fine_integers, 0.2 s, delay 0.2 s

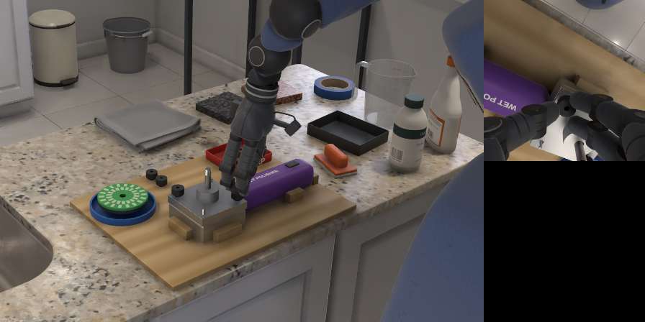R 618 -29 1026, 10 11 -99, -40 91 6, 9, tips 0 -17 176, 15 15 178, -15 15 178. Base. Camera -369 880 1784, 65 -60 -47, -66 -75 4
61766,-2918,102561,-6131,29578,1283,930,0,-1670,17648,1517,1542,17823,-1517,1479,17779,0,0,0

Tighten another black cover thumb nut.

61995,-2728,102621,-17065,24709,492,938,0,-1615,17673,1517,1526,17840,-1517,1504,17791,-1,-3,-1
